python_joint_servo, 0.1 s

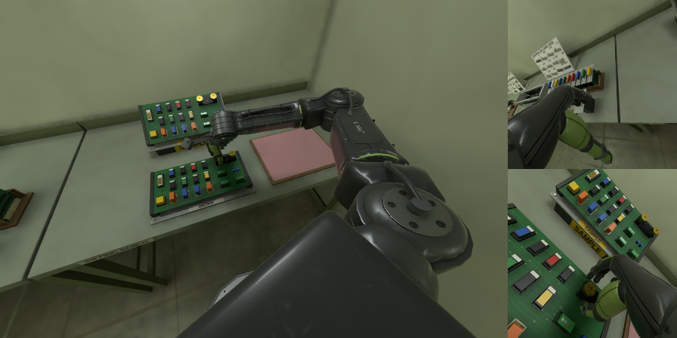R joints 82 49 -93 110 48 -72 74, 522 -196 53, -2 -1 -100, 100 -9 -2, 43, tips 15 18 124, 24 76 126, 6 75 125, -10 41 64, -22 40 58. L joints 67 74 -33 116 71 -99 43, 437 379 263, -1 -1 -100, -98 -20 1, 96, tips 15 12 123, 21 -106 124, 4 -106 125, -13 -107 122, -28 -104 102. Torso joints 370. Base. Head -36 51. Camera 83 -45 521, 51 -38 -77, -59 -80 0
right.servo_j([1.437, 0.856, -1.614, 1.914, 0.834, -1.252, 1.291])
right.gripper.move(0.043)
right.move_thumb(0.015, 0.018, 0.124)
right.move_index(0.024, 0.076, 0.126)
right.move_middle(0.006, 0.075, 0.125)
right.move_ring(-0.010, 0.041, 0.064)
right.move_little(-0.022, 0.040, 0.058)
left.servo_j([1.178, 1.285, -0.584, 2.018, 1.245, -1.722, 0.743])
left.gripper.move(0.096)
left.move_thumb(0.015, 0.012, 0.123)
left.move_index(0.021, -0.106, 0.124)
left.move_middle(0.004, -0.106, 0.125)
left.move_ring(-0.013, -0.107, 0.122)
left.move_little(-0.028, -0.104, 0.102)
torso.move(0.370)
base.move(0.000, 0.000, 0.000)
head.move(-0.637, 0.884)

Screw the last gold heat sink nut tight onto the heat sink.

right.servo_j([1.459, 0.937, -1.639, 1.871, 1.013, -0.961, 0.817])
right.gripper.move(0.042)
right.move_index(0.024, 0.076, 0.125)
right.move_middle(0.006, 0.076, 0.125)
right.move_ring(-0.010, 0.041, 0.065)
left.servo_j([1.176, 1.285, -0.586, 2.017, 1.243, -1.720, 0.743])
